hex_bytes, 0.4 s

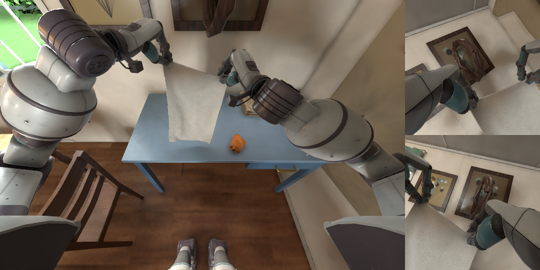R 77 259 484, -35 65 68, 1 -72 69, 0, tips 21 45 154, 31 65 155, 6 61 155. L -123 202 493, 24 78 57, -32 62 -72, 0, tips 19 -48 154, 31 -58 153, 5 -62 155. Base. Head 0 52. Camera 1543, 0 79 61, 100 0 0

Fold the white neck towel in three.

8F890072E93873C60CFFF80080080080080080080080080074F88F7B881685C872FFF800800800800800800800800800800800800800800
